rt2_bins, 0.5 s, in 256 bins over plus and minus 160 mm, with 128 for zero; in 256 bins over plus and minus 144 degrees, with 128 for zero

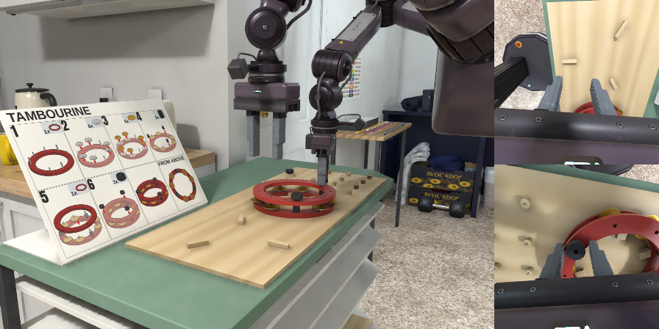R 404 -100 66, 0 0 -100, -24 97 0, 35. L 381 244 195, 0 0 -100, 99 -12 0, 40. Base. Camera 24 887 334, 51 -83 -22, -85 -52 0

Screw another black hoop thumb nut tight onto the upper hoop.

0 128 128 128 128 128 181 173 128 128 128 128 128 128 163 128 128 128
